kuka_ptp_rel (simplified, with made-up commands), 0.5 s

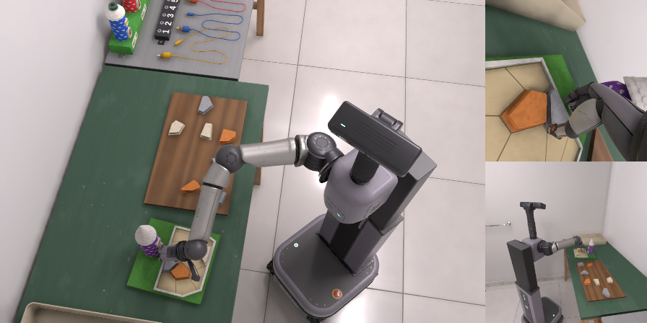R joints 100 34 60 76 -116 -71 86, 618 -230 952, -10 -13 -99, 79 -62 0, 34, tips 12 7 105, 12 70 105, 5 37 62, -8 34 55. Torso joints 830. Base. Camera 700 300 2614, -26 -37 -89, -80 60 -1

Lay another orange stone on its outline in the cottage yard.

PTP_REL {A1 -2.48, A2 5.99, A3 9.71, A4 6.13, A5 -4.97, A6 -7.94, A7 0.87}
GRIP(40.0)
SET_thumb({thumb_x -0.1, thumb_y -3.6, thumb_z 0.0})
SET_index({index_x 0.0, index_y 4.8, index_z 0.0})
SET_torso({t1 -0.9})
